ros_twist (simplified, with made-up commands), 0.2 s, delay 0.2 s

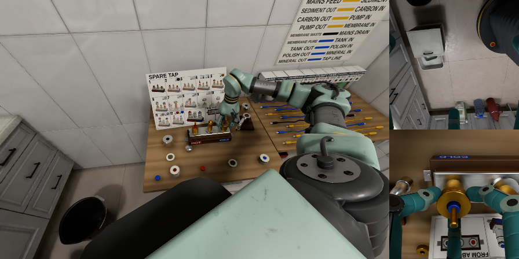R 429 -431 104, 0 0 -100, 81 58 0, 35, tips 0 -26 146, 22 13 146, -22 13 146. L 344 384 338, 0 0 -100, 0 -100 0, 142, tips 0 82 147, 71 -41 147, -71 -41 147. Base. Head -32 50. Camera 90 -40 651, 54 -34 -77, -53 -85 0

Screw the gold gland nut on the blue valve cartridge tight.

right_twist: {linear: {x: 0.000, y: 0.000, z: 0.000}, angular: {x: 0.00, y: 0.00, z: 0.00}}
right_gripper: {position: 0.041}
right_thumb: {thumb_x: 0.000, thumb_y: -0.025, thumb_z: 0.005}
right_index: {index_x: 0.024, index_y: 0.016, index_z: 0.007}
right_middle: {middle_x: -0.024, middle_y: 0.018, middle_z: 0.006}
left_twist: {linear: {x: 0.000, y: 0.000, z: 0.000}, angular: {x: 0.00, y: 0.00, z: 0.00}}
left_gripper: {position: 0.142}
left_thumb: {thumb_x: 0.000, thumb_y: 0.000, thumb_z: 0.000}
left_index: {index_x: 0.000, index_y: 0.000, index_z: 0.000}
left_middle: {middle_x: 0.000, middle_y: 0.000, middle_z: 0.000}
cmd_vel: {linear: {x: 0.000, y: 0.000}, angular: {z: 0.00}}
head: {pan: 0.00, tilt: 0.00}
